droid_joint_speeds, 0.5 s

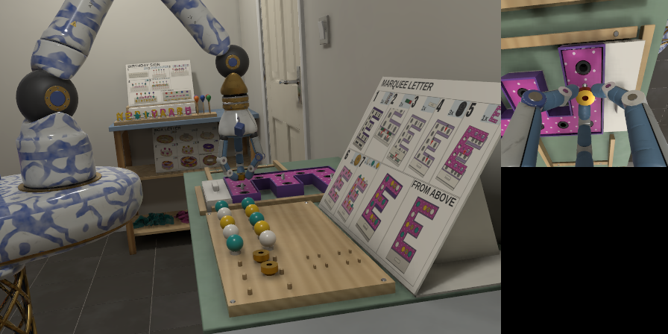R joints -9 27 -24 121 19 35 -151, 437 -81 50, 0 0 -100, -53 85 0, 20, tips 0 -17 146, 16 9 146, -15 9 146. Torso joints 515. Base. Camera -128 -1035 304, 51 83 -21, 84 -54 -7

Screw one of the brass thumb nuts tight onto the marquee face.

[0.04, 0.08, 0.05, 0.00, 0.05, -0.08, -0.03, 0.97, 0.000, 0.006, -0.004, -0.008, -0.006, -0.006, 0.008, -0.004, -0.006, 0.000, 0.000, 0.000, 0.000]
